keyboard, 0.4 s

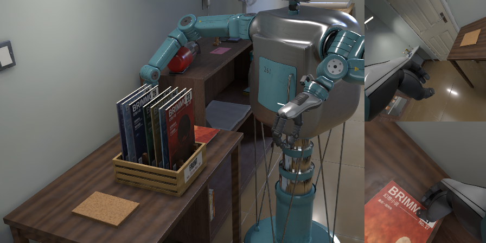R -170 784 1756, 48 84 -26, -74 55 40, 25, tips 15 27 124, 21 67 125, 4 67 125. L 243 529 1002, -15 99 -9, 85 17 50, 25, tips 15 -27 124, 22 -67 125, 4 -67 125. Base. Camera 842, -3 41 91, 100 6 0

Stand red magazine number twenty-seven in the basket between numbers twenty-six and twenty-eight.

R> d1 f31 s5 L> x1
